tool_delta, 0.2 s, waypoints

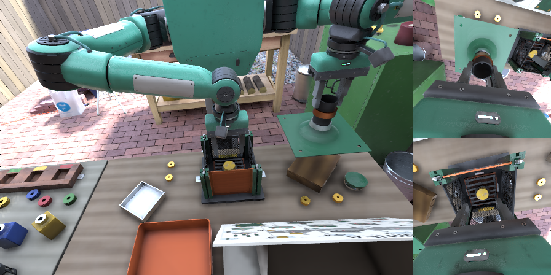R 13 436 438, 0 100 0, -100 0 0, 65. L 271 308 451, -1 100 0, -100 -1 0, 44. Base. Camera 1392, -8 65 75, 99 12 0

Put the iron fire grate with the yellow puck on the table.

R500501532500500500500 L500489497501500499490 B501499500
